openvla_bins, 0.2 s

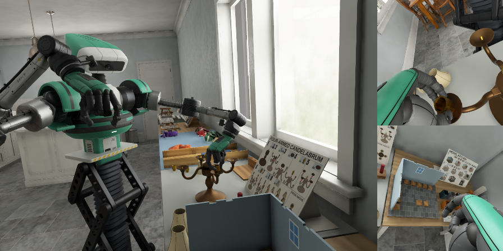R -221 -4 617, 8 98 16, 92 -1 -39, 40, tips 15 9 117, 15 85 118, 6 43 74, -10 40 66, -22 39 59. L 120 174 1024, 8 98 15, 92 -14 38, 20, tips 19 -30 124, 24 -66 125, 6 -64 124, -10 -40 59, -21 -40 53. Base. Camera 538, -8 -98 -16

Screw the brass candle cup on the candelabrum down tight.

128 128 128 128 128 128 108 128 128 128 128 128 128 128 128 128 128 128 128 128 128 128 129 128 128 134 191 137 12 127 128 128 128 128 128 128 127 128 128 127 127 128 128 127 128 128 128
